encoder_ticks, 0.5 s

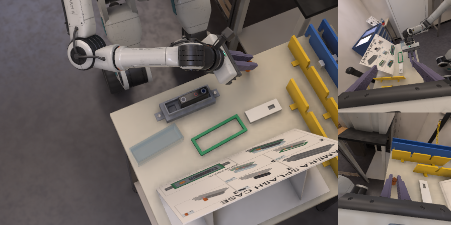R joints 48 11 -52 94 -108 74 -33, 429 138 56, -5 73 -68, 100 7 0, 16. L joints 79 85 -53 104 -47 71 -62, 456 283 316, 39 -75 -54, -92 -25 -32, 128. Torso joints 276. Base. Camera 985 -316 1359, -35 14 -93, 33 94 1
2593,2170,1458,3119,821,2893,1670,16,2949,3013,1446,3228,1510,2857,1339,128,276,0,0,2048

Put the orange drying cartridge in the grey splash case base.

2611,2289,1557,3180,934,2980,1634,0,2949,3013,1446,3228,1510,2857,1339,128,276,0,0,2048
